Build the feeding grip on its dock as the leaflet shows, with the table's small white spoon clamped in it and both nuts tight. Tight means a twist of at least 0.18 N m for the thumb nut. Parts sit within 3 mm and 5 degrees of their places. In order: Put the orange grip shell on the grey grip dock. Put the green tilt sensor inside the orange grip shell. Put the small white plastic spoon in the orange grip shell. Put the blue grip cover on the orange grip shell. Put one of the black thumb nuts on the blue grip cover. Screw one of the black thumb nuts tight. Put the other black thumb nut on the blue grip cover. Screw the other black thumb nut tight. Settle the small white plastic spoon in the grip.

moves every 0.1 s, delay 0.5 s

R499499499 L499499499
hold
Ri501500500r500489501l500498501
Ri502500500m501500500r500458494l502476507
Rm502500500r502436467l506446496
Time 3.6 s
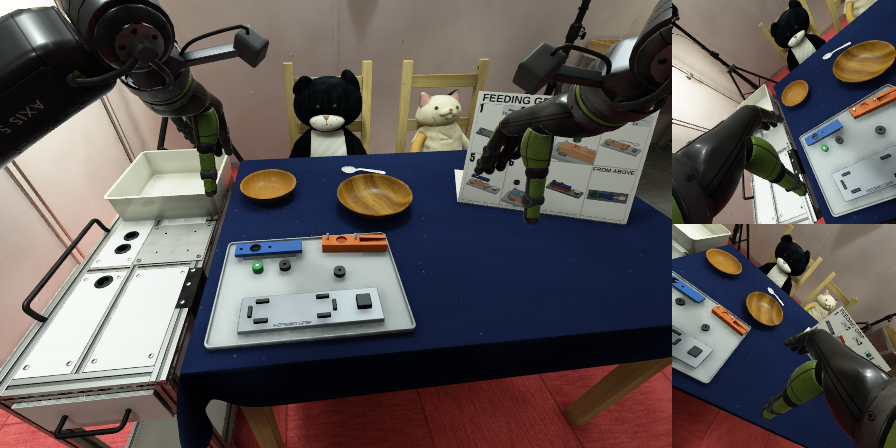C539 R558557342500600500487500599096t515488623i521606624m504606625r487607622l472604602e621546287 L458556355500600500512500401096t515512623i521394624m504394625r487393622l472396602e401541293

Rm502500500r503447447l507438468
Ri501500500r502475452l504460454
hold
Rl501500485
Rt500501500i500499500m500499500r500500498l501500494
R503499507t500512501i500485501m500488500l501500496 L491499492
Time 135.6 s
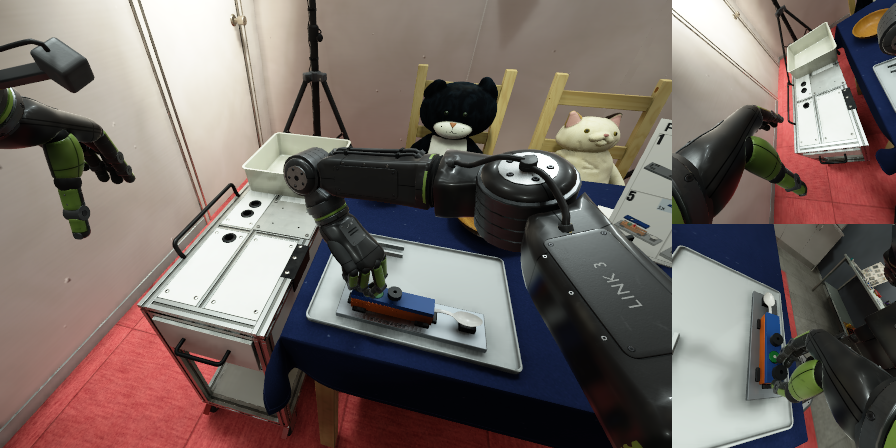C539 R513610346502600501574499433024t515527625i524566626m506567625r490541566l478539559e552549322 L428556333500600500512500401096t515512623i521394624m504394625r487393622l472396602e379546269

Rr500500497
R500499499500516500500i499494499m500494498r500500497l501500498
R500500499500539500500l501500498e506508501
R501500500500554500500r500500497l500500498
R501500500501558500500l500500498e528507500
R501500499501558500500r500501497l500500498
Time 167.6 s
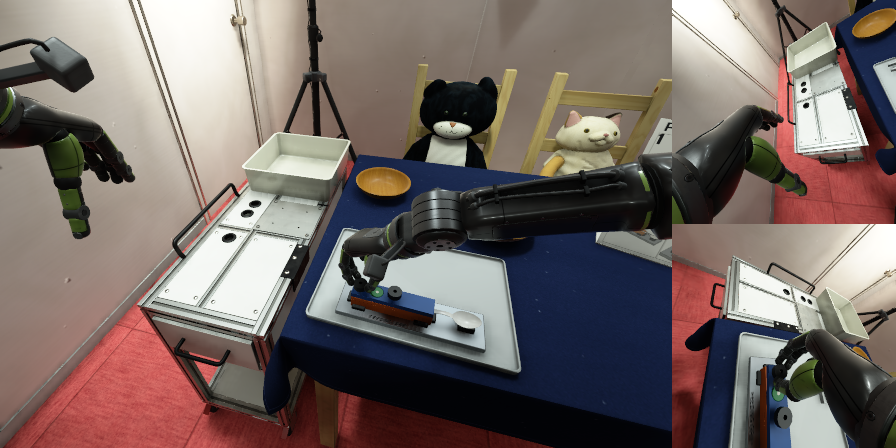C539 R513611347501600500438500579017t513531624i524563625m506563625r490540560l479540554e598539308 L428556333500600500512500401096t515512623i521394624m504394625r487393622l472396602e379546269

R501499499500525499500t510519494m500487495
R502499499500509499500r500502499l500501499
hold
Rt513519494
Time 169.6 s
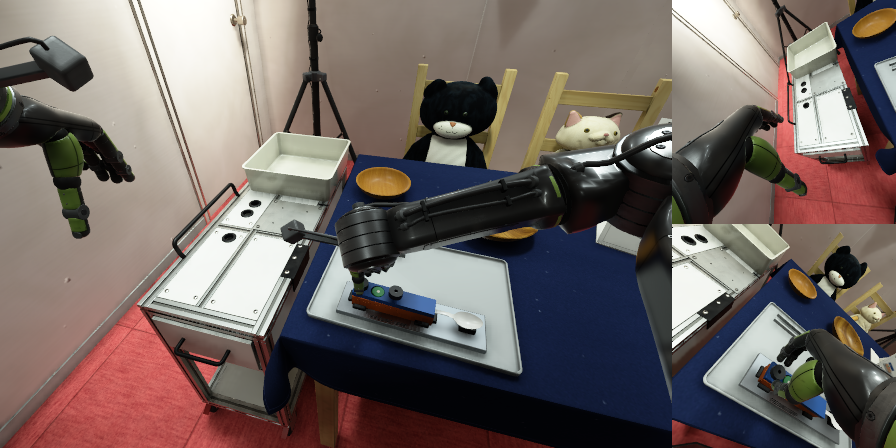C539 R513608347501600502524498597026t514527624i523568625m506568625r490540565l479539559e581539317 L428556333500600500512500401096t515512623i521394624m504394625r487393622l472396602e379546269

R551498484499494500500t501500500i500499500m500499500r500500501l501500500e553511455
R551499485500494500500t500504499i500498499m500498499r500500499l500500499e550515449
R551502486500494500500t500499501i500502501m500501501r500500501l500500501e545521444
R551504487500495499500e540524440
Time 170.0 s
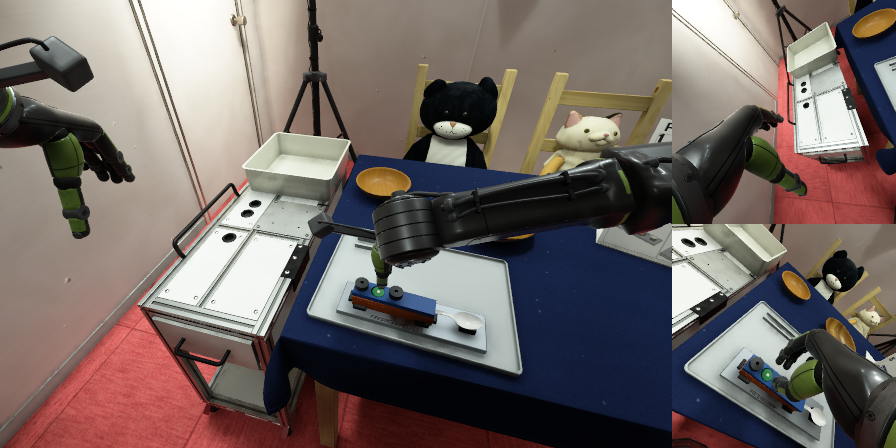C539 R525603343500600502519498598018t515530624i524563625m506563625r490540566l479539559e595536310 L428556333500600500512500401096t515512623i521394624m504394625r487393622l472396602e379546269

R544508489500495499500i500502501
R529510493500496500500t500499500
R514510496
R505505499
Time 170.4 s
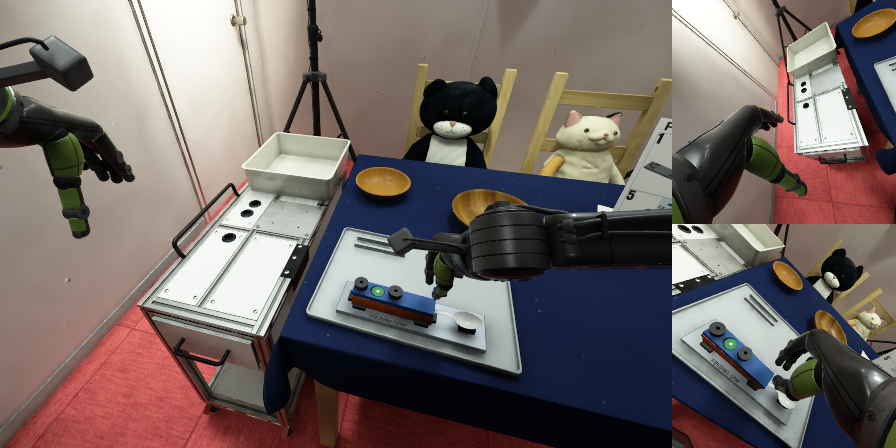C539 R546603337500600501510499599014t516532624i524561625m506561625r490540566l479539559e617541291 L428555333500600500512500401096t515512623i521394624m504394625r487393622l472396602e379546269

hold
hold
hold
hold
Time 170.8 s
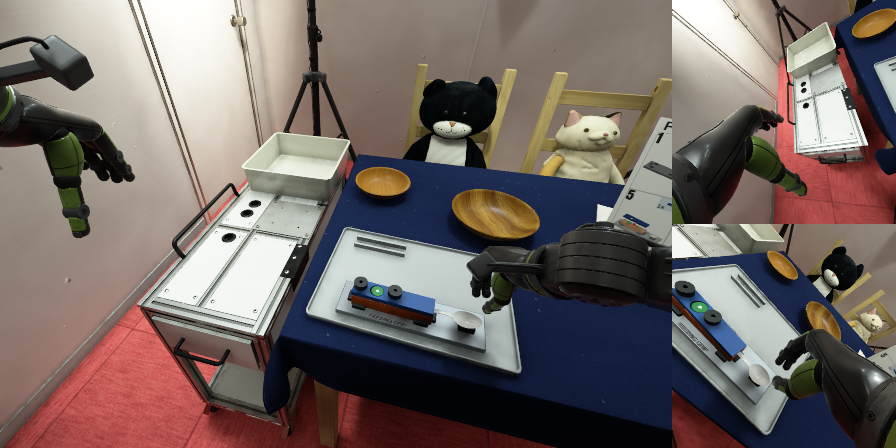C539 R564606333500600501503499600016t515532624i524562626m506562626r490540566l478539559e630551269 L428555333500600500512500401096t515512623i521394624m504394625r487393622l472396602e378546269

hold
R498499499
hold
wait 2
R490505499500510500500
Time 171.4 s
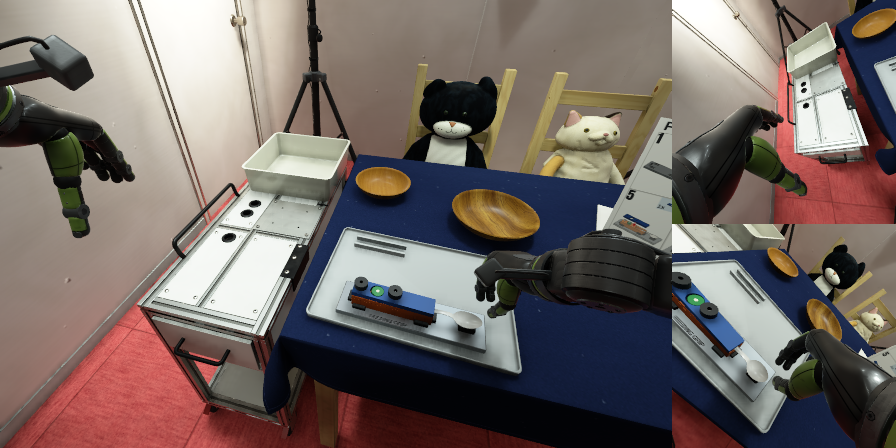C539 R566607333500600501503499600016t515531624i524562626m506562626r490540566l478539559e631552267 L428555333500600500512500401096t515512623i521394624m504394625r487393622l472396602e378546269

R482511498501520499500
R482513499503519499500
R489512500503514499500
R495510499502508500500
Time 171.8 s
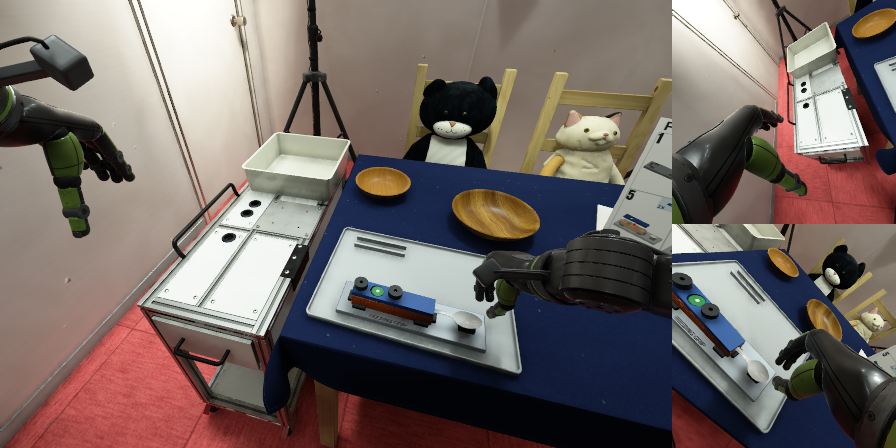C539 R565607332500600501503499600016t515531624i524562626m506562626r490540566l478539559e631552268 L428555333500600500512500401096t515512623i521394624m504394625r487393622l472396602e379546269

R499508499
R501505499500500500500
R501503500
R500502500
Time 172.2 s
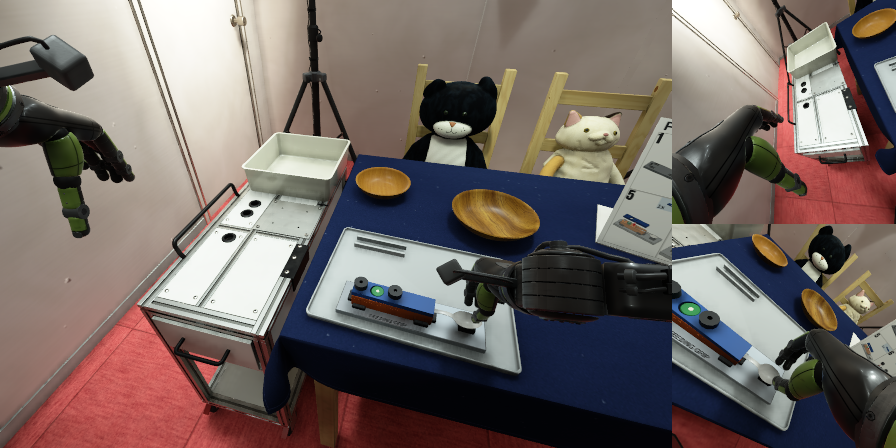C539 R560611332501600503523497597016t515531624i524562626m506562626r490540566l478539559e625548281 L428555333500600500512500401096t515512623i521394624m504394625r487393622l472396602e379546269

hold
hold
R501499499
R502499498
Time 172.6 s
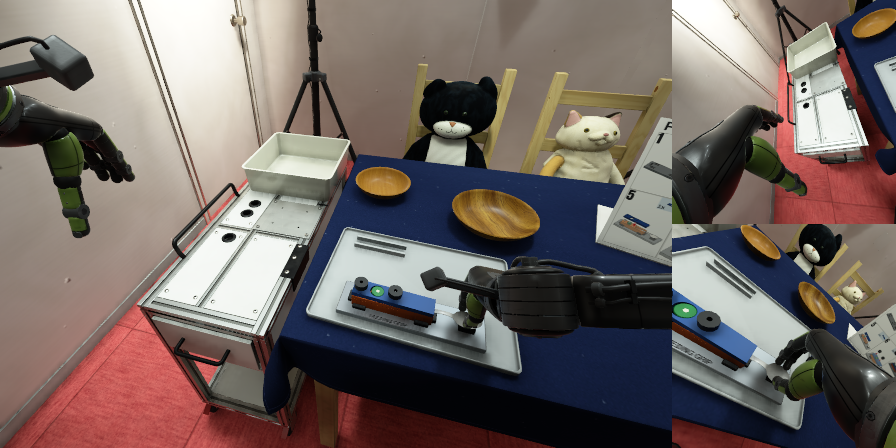C539 R559615332502600505530495595016t515531624i524562626m506562626r490540566l478539559e622549285 L428555333500600500512500401096t515512623i521394624m504394625r487393622l472396602e379546269

hold
R501499499
hold
R500498500
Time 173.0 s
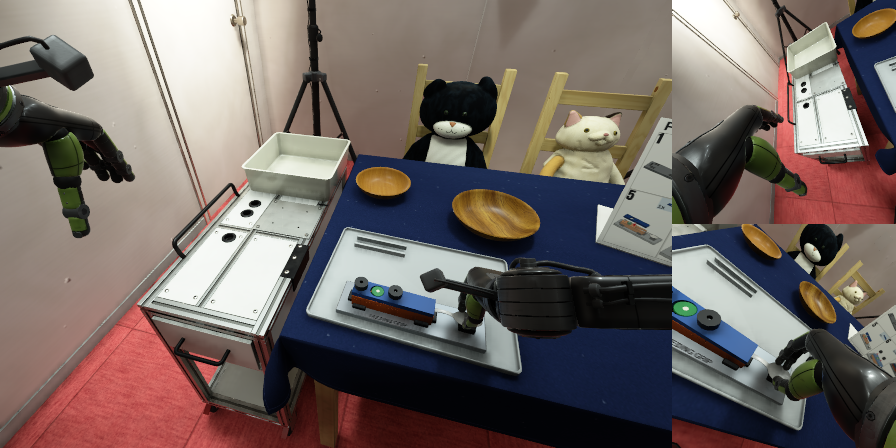C539 R559616332502600504530495595016t515531624i524562626m506562626r490540566l478539559e623549285 L428555333500600500512500401096t515512623i521394624m504394625r487393622l472396602e379546269

hold
R500497499
R500497499
hold
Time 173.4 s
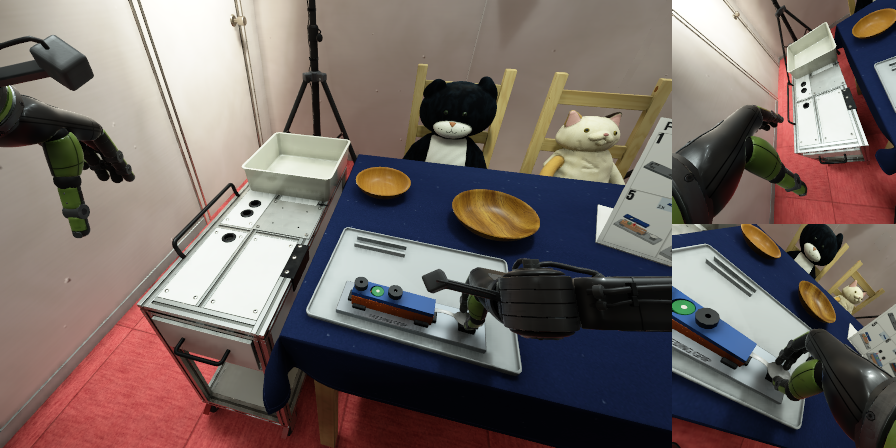C539 R559616332502600504530495595016t515531624i524562626m506562626r490540566l478539559e623549285 L428555333500600500512500401096t515512623i521394624m504394625r487393622l472396602e379546269

hold
R500491500499496500500
R501483501498490501500
R505481502497478501500
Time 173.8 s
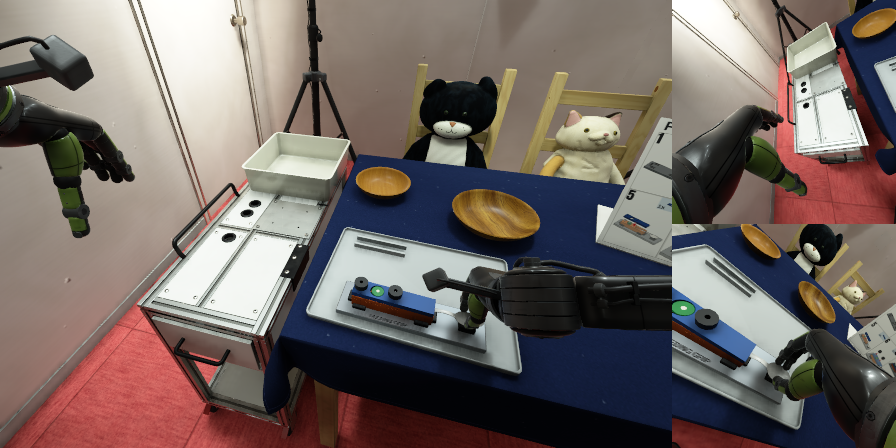C539 R559615332502600504530495595016t515531624i524562626m506562626r490540566l478539559e623549285 L428555333500600500512500401096t515512623i521394624m504394625r487393622l472396602e379546269

R509483503497466500500
R513484501499462500500
R516485498500463500500
R519486495500465500500
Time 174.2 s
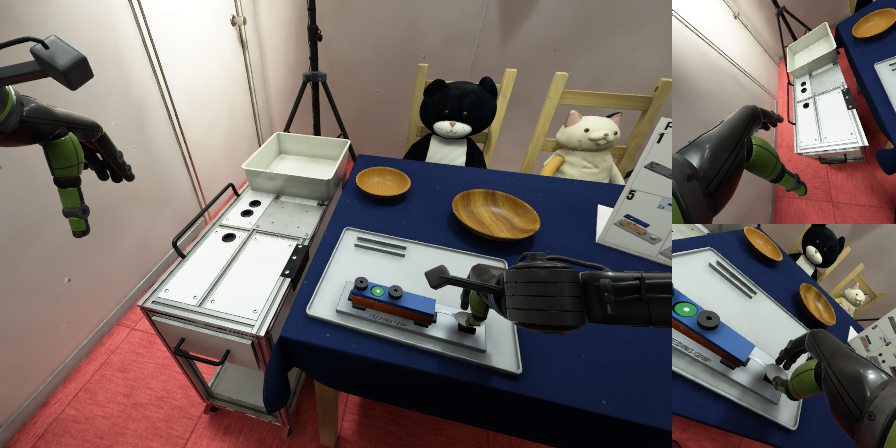C539 R559613332502600503525496597016t515531624i524562626m506562626r490540566l478539559e624549283 L428555333500600500512500401096t515512623i521394624m504394625r487393622l472396602e379546269

R521487490500469500500
R522489484500473501500
R515493486500483501500
R505497494501493500500
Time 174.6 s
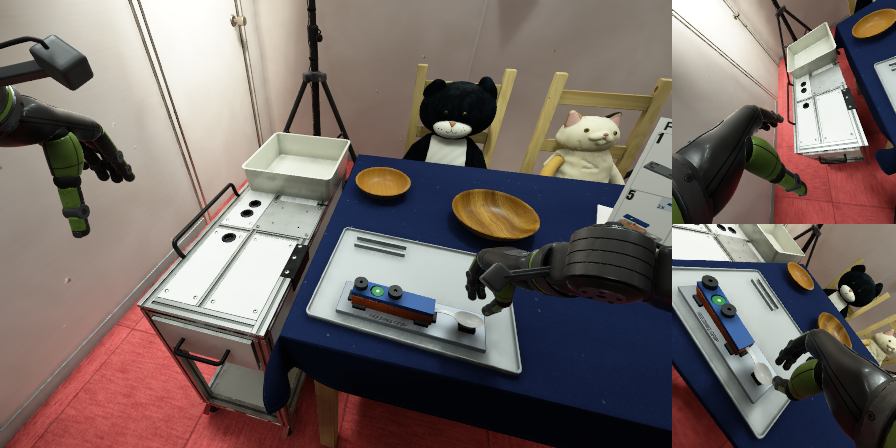C539 R564606333501600500478501598016t515531624i524562626m506562626r490540566l478539559e631552267 L428555333500600500512500401096t515512623i521394624m504394625r487393622l472396602e378546269

R500499499
hold
hold
hold
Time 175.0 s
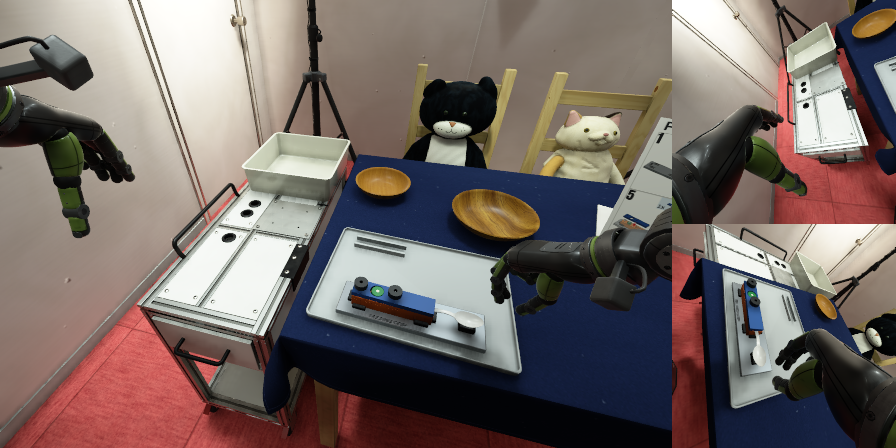C539 R572601328500600499440500580016t515531624i524562626m506562626r490540566l478539559e634559252 L428555333500600500512500401096t515512623i521394624m504394625r487393622l472396602e378546269

hold
hold
hold
hold
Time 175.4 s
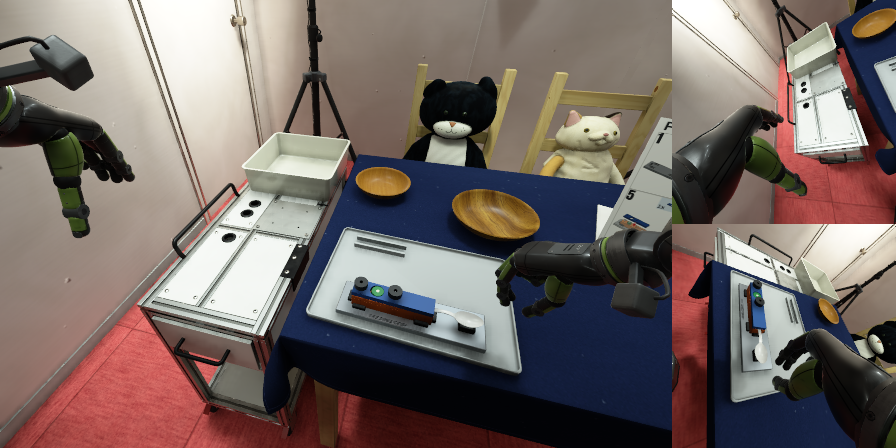C539 R573601328500600500437500578016t515531624i524562626m506562626r490540566l478539559e635560249 L428555333500600500512500401096t515512623i521394624m504394625r487393622l472396602e378546269

hold
hold
hold
hold
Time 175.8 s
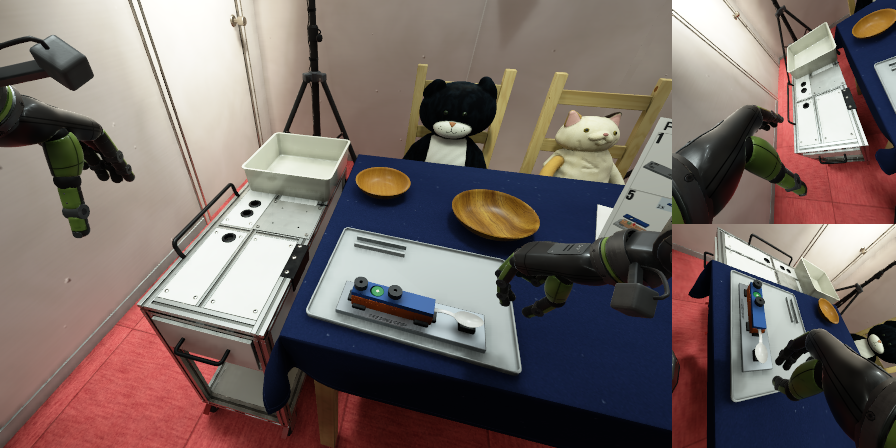C539 R573601328500600500437500578016t515531624i524562626m506562626r490540566l478539559e634560249 L428555333500600500512500401096t515512623i521394624m504394625r487393622l472396602e378546269

hold
hold
hold
hold
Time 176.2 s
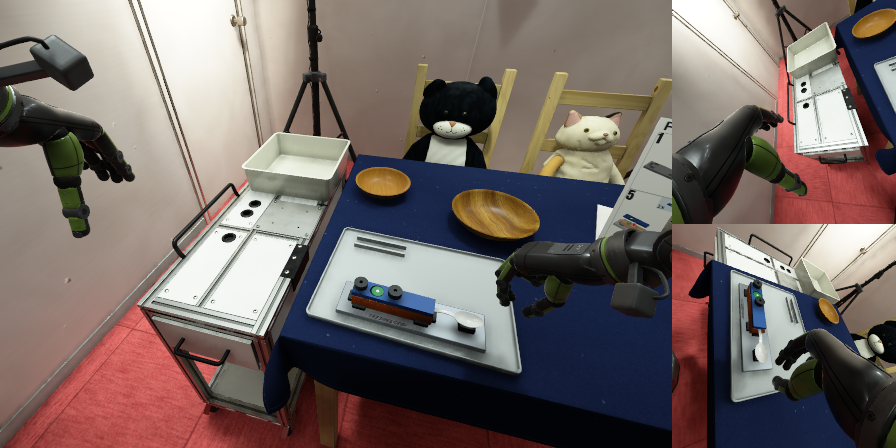C539 R573601328500600500437500578016t515531624i524562626m506562626r490540566l478539559e634560249 L428555333500600500512500401096t515512623i521394624m504394625r487393622l472396602e378546269

done
